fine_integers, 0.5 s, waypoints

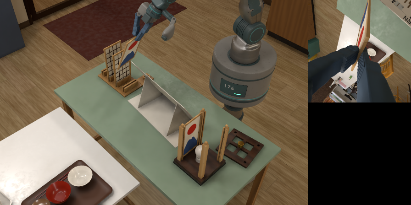R 471 -405 518, 27 -45 -85, 21 89 -40, 4. Base. Camera 1639 244 1467, -63 -31 -71, -43 90 -1
47058,-40464,51811,2150,27485,-6324,387,0,0,0

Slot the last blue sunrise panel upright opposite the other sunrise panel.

54260,-22866,53278,3127,26970,-4135,0,10,6,1
